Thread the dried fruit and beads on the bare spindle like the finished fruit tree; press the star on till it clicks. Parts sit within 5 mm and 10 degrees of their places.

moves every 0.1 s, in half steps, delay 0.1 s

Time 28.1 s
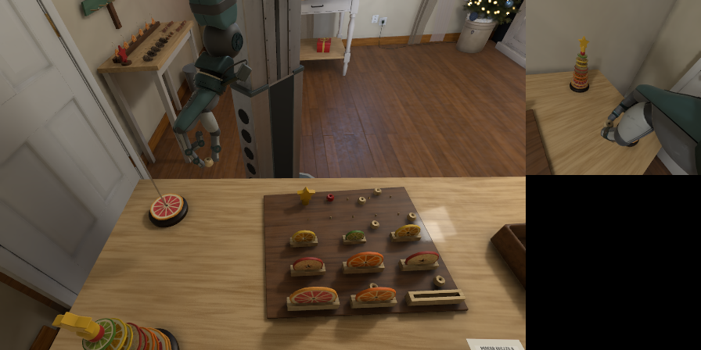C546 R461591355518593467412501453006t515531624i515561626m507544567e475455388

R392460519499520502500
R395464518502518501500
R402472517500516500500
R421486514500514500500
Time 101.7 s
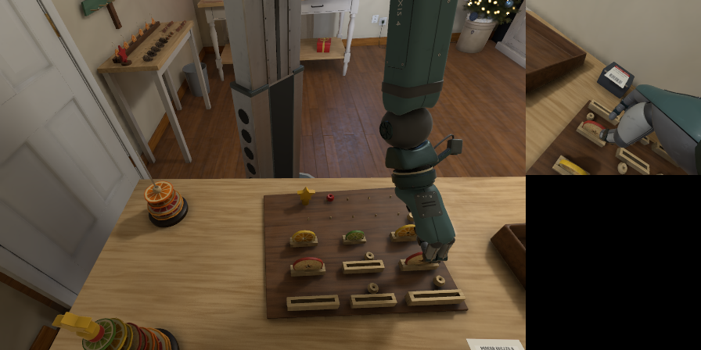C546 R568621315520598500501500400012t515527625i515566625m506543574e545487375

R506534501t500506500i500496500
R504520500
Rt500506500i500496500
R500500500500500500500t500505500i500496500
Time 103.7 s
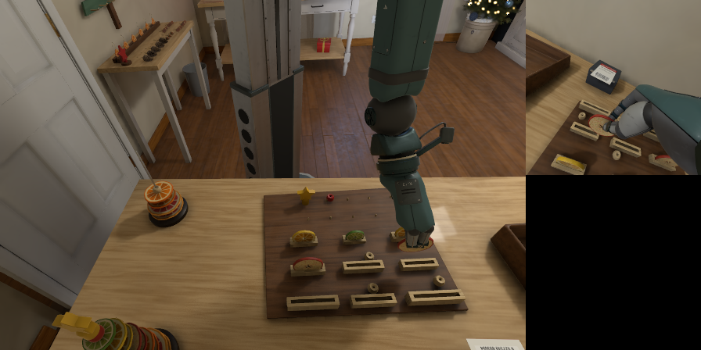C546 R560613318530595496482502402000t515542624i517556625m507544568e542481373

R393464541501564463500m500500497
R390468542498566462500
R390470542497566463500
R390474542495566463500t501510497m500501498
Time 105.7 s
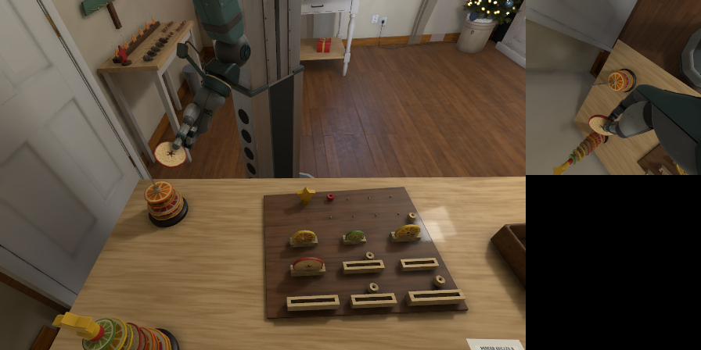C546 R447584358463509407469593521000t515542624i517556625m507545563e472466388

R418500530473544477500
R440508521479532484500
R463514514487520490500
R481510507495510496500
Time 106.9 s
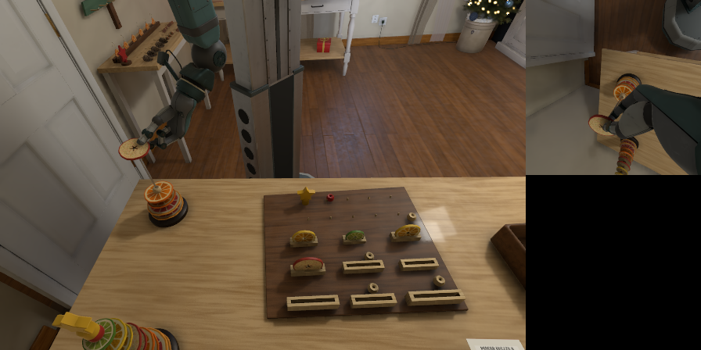C546 R429587364437506423494599512000t516542624i517556625m507545563e463467395

R502532501
R500546500
R500562500501500498500
R500572500502500496500
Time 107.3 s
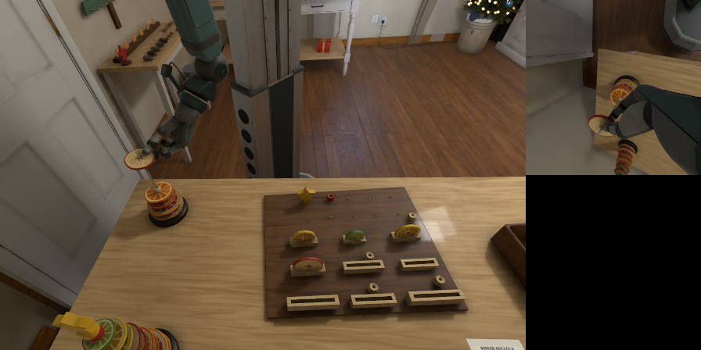C546 R429595364437506423494599512000t516542624i517556625m507545563e463474395

R500570500509500491500
R500564500517500482500
R498552499520500481500
R498538499516500483500t502508498i501492498
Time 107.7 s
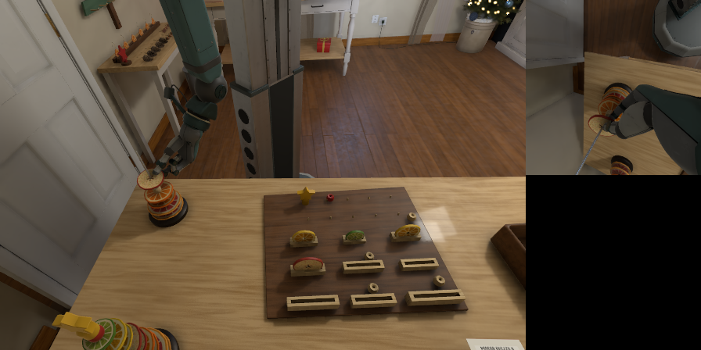C546 R429611364438518424503598520000t516542624i517556625m507545563e464484396

R500522500t501503499i500497499
R500508500503500497500t500499500i500501500
Rt500497500i500503500
Rt500496500i500504500
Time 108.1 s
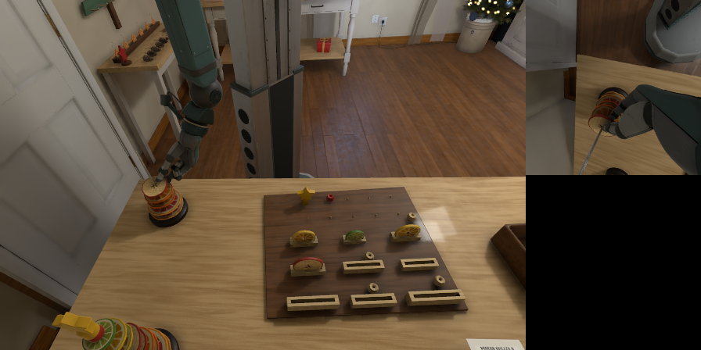C546 R429615364439526425508596526000t516540624i517558625m507545563e464486396

hold
Rt500495500m500500502
Rt500496500i499499500m500499505
Rt500496500i499499500m500499504
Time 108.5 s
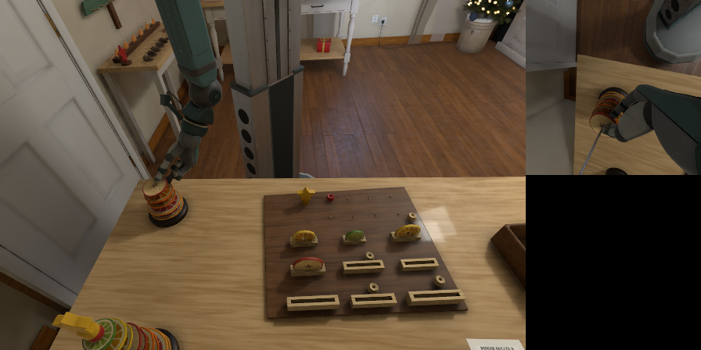C546 R429615364439526425508596526002t516536624i517561625m507545564e464486396

Rm500499507
R502500501m500500504
Rm500501504
Rm500500502
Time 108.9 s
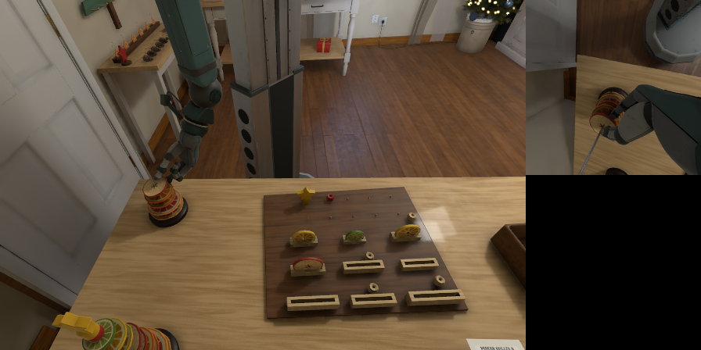C546 R429615364439526425508596526004t515533624i516560625m507543570e464486396

Rm500500502
Ri500501500m499500502
R507500508m499500502
R520500524m500500502
R534498536502498501500m500500501
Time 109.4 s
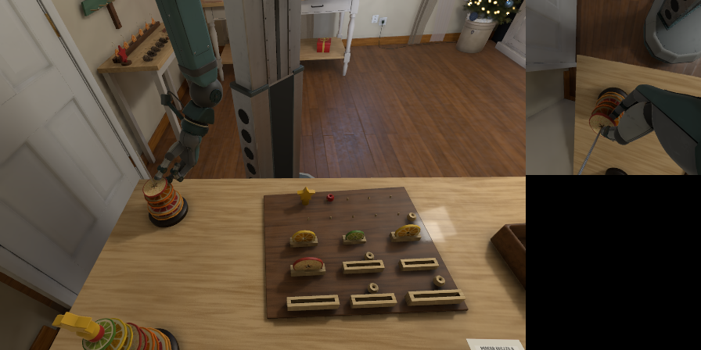C546 R430615365439526425509596526004t515533624i516561625m506544573e464486396

R547498537503492503500
R565498530507480510500t499491500i499508500
R587498520512464517500
R602496507515450525500t500493500
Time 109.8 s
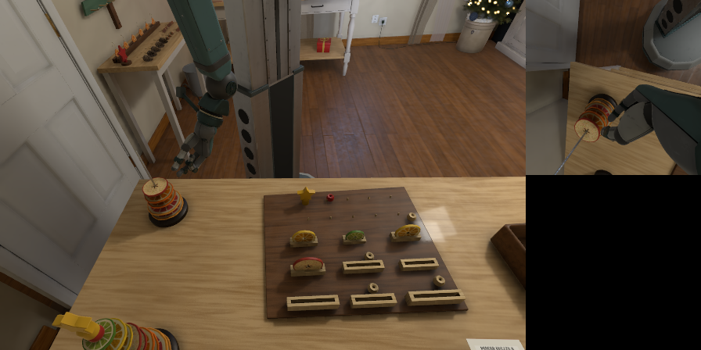C546 R441615372444526421503595530007t515531624i516563625m506544574e465486395

R610496496518440528500
R611498487517436530500
R611498483516434532500
R609498479514434533500
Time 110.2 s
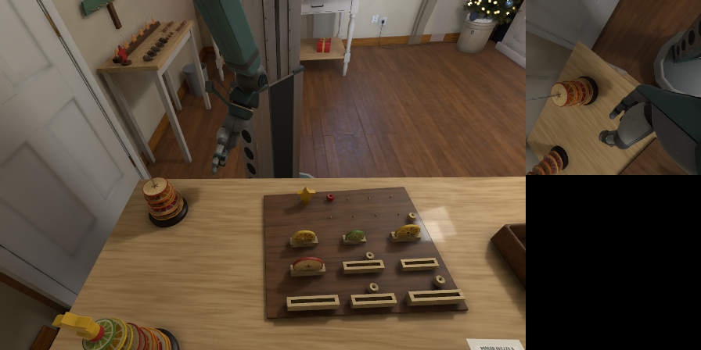C546 R465614372475529408470588536017t515525624i515569625m506544574e474490388

R606498476514434533500
R604498475511432534500
R605500473508432535500
R605500473508432535500
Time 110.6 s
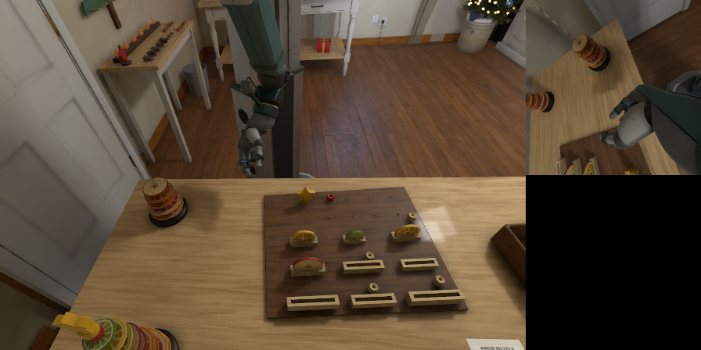C546 R488614367514538408435573520017t515524624i515569625m506544574e489493380

R603500473506434534500
R602502470504434535500
R605504469502434534500
R606504470501434536500
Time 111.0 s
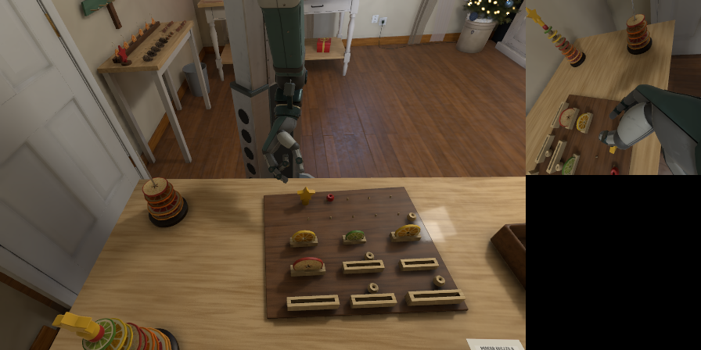C546 R511615362545550426416553484017t515524624i515569625m506544574e506493375

R607504468499434537500
R610506467497434536500
R613508466495434535500
R614512467492436536500
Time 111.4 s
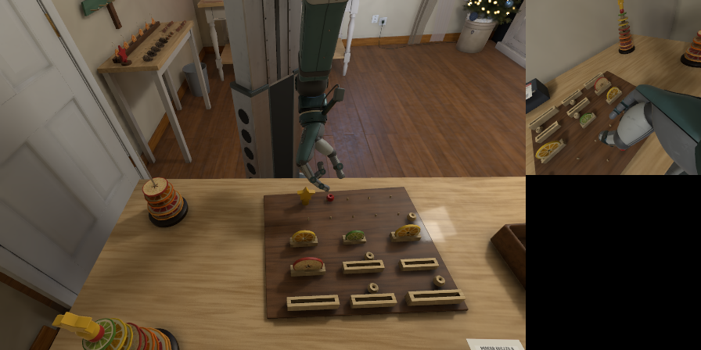C546 R535616356560565453423530443017t515524624i515569625m506544574e525492373

R617520466490436535500
R614528467489442533500
R608536471490450526500
R588540477493462519500
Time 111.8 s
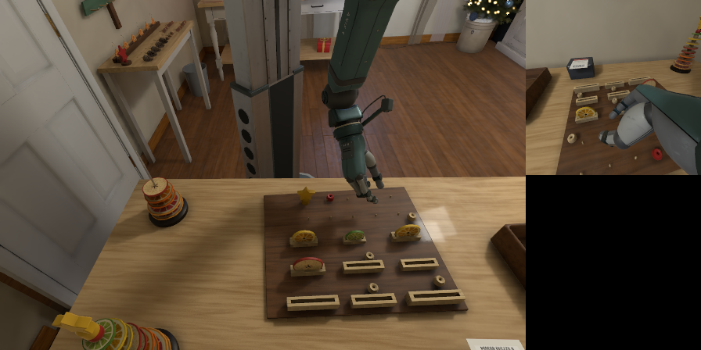C546 R559621350558578476453507412017t515524624i515569625m506544574e543493376

R560538484495476511500
R533528491498488504500
R512512497
hold
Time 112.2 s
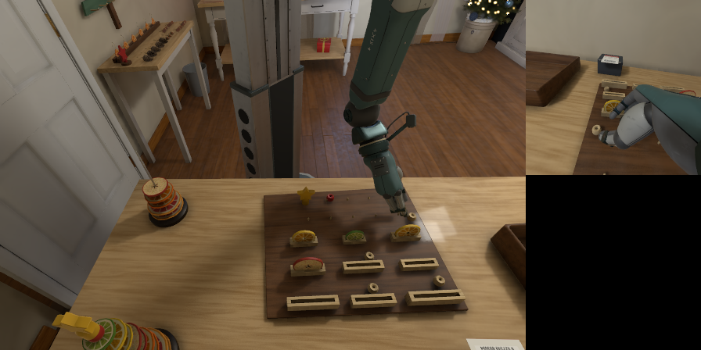C546 R573629346553583484472500404017t515524624i515569625m506544574e551499380

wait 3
R498500499
hold
R499500497
hold
hold
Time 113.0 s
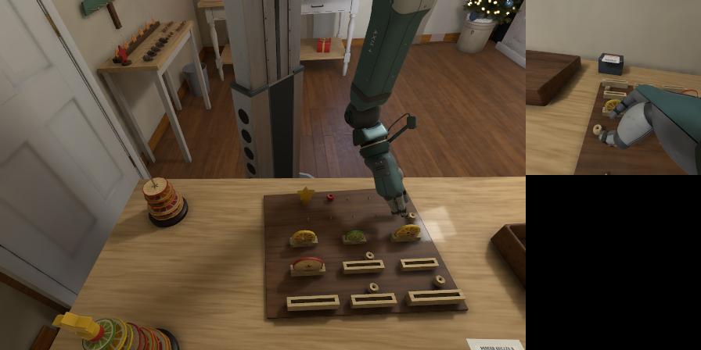C546 R573630346554583484472500404017t515524624i515569625m506544574e551500380

hold
R510516498500498500500
R522532495500496500500
R525534494498494499500
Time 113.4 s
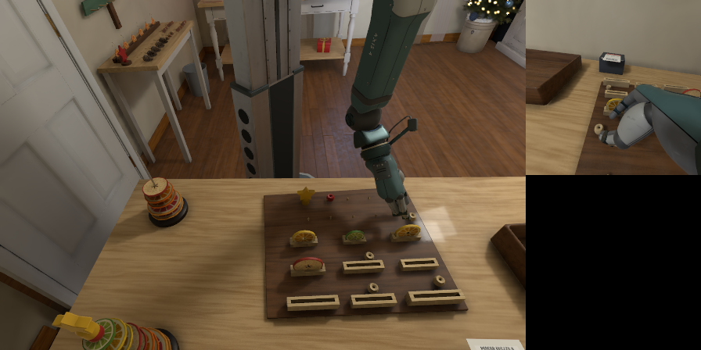C546 R575632346554583485473500404017t515524624i515569625m506544574e551501381

R520528494t500506500i500495500
R511518496500498500500
Ri500494500
Rt500505500i501494500
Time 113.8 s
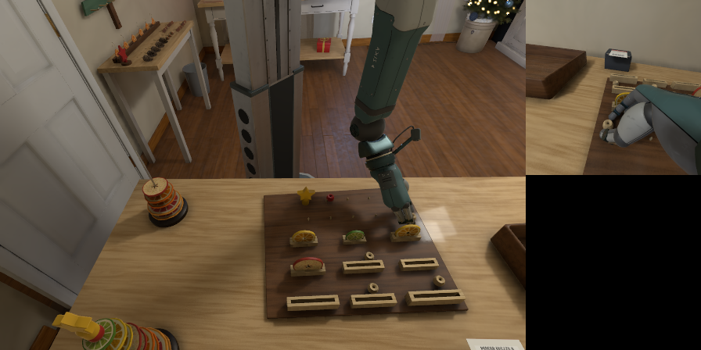C546 R578637345554583486475500403011t515528625i515565626m506544574e553507384

Rt500504500i501494500
Rt500502500
Rt500504499i500496499m500500499
Rt500506498i500495498m500500497
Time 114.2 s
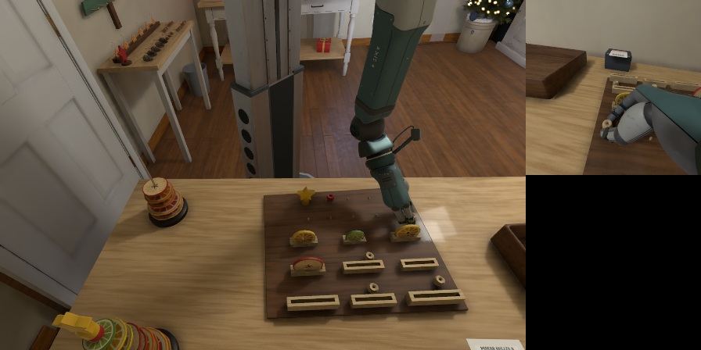C546 R578637345554583486475500403008t515530625i516561626m506544574e553507384

Rt501508498i501493498
Rt500508498m500500497
R501498498t500507499i501494499m500500497
R501490498t500506499i500495499m500500497
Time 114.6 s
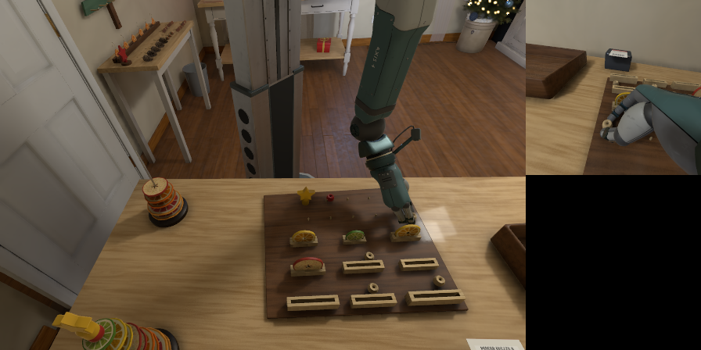C546 R578637345554583486475500403007t515530625i516561626m506544571e553507384

R497478501m500500497
R486464502500502500500
R468456503500506500500m500500499
R439450507500514500500
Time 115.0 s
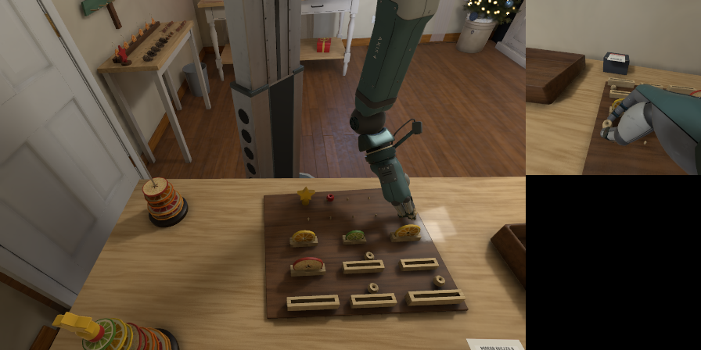C546 R576631345554583485474500403007t515531625i515561626m506544568e553503382

R414446511500520500500
R399446513500522500500
R394450515500526500500
R390454513500528500500t501507498i501493498
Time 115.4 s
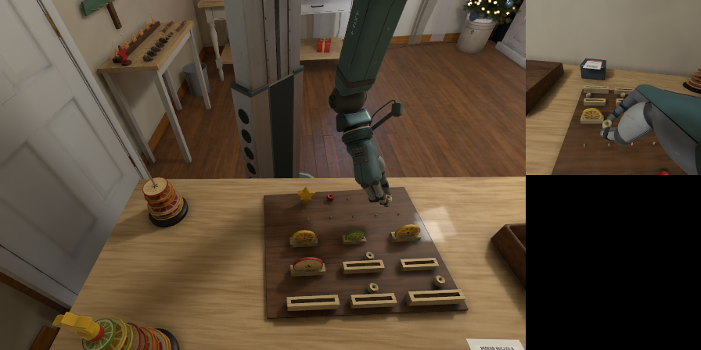C546 R557619347551583477460500408007t515531625i515561626m506544568e544492375

R389456513500528500500m500500499
R386458514500530500500
R386460514500530500500
R386462514500530500500m500500499
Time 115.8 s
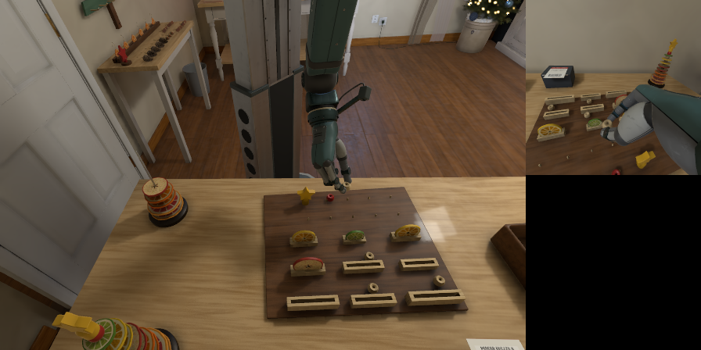C546 R533610349546583467441500419007t515531625i515561626m506544567e527483371

R384462513500532500500
R383462515500532500500
R383462515499530502500
R386464514499530502500
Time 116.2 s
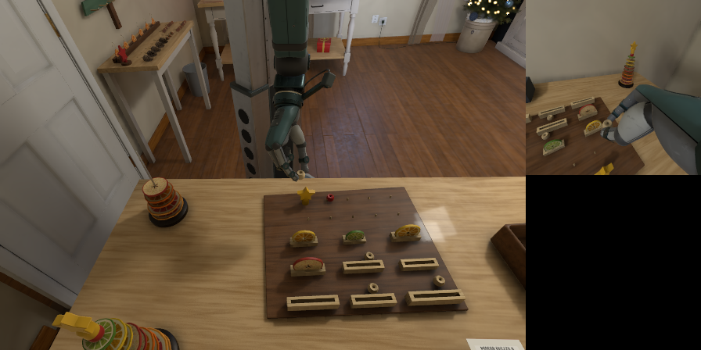C546 R508601352536583457424500435007t515531624i515561626m506544567e507475372

R386464514500530500500
R385464515502530501500
R385466515502528501500
R383466515500528500500
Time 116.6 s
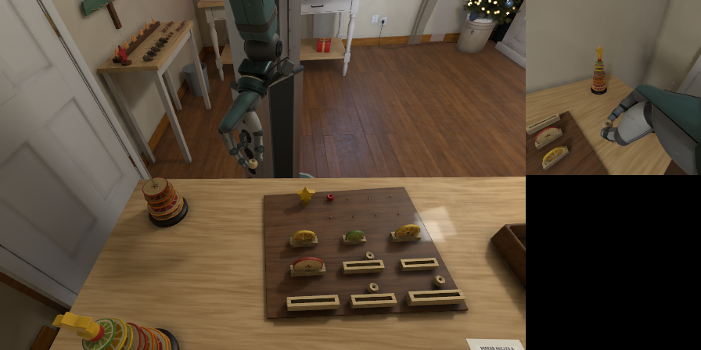C546 R484593354526583451411500454007t515531624i515561626m506544567e488467378

R383466515500528500500
R383468515500526500500t502505499i501494498
R383470515499524502500t502506499m500500501
R382470516499524502500
